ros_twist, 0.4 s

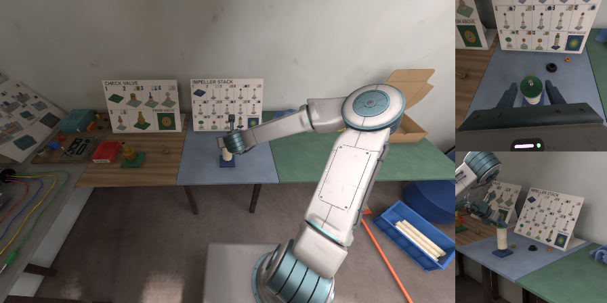R 585 157 963, 72 15 -68, 20 -98 1, 59. Camera 3 151 1525, 67 1 -74, 1 -100 0

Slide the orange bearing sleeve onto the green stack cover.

twist: {linear: {x: -0.034, y: -0.007, z: 0.037}, angular: {x: 0.00, y: 0.00, z: 0.00}}
gripper: {position: 0.059}
